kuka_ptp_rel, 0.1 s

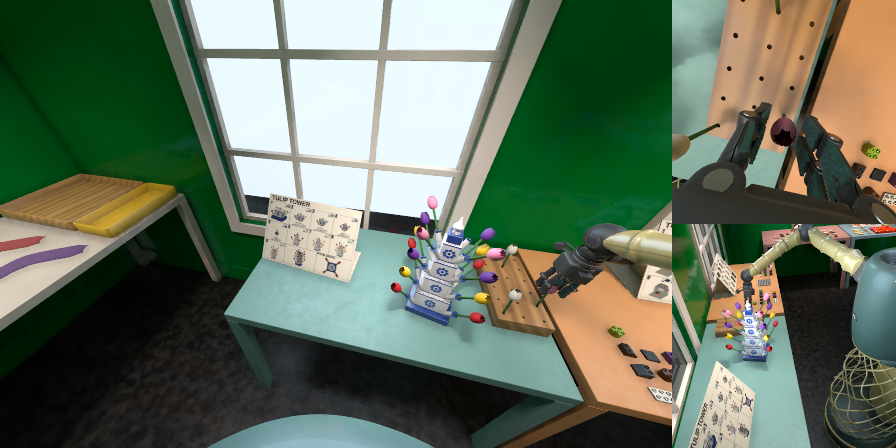R joints 119 57 35 89 -74 -56 19, 791 -530 155, 11 1 -99, 4 -100 0, 44. Torso joints 651. Base. Camera 134 22 792, 76 21 -61, 27 -96 0

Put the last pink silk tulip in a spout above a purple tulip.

PTP_REL {A1 -0.13, A2 -0.25, A3 -0.30, A4 -0.16, A5 0.20, A6 0.38, A7 -0.08}
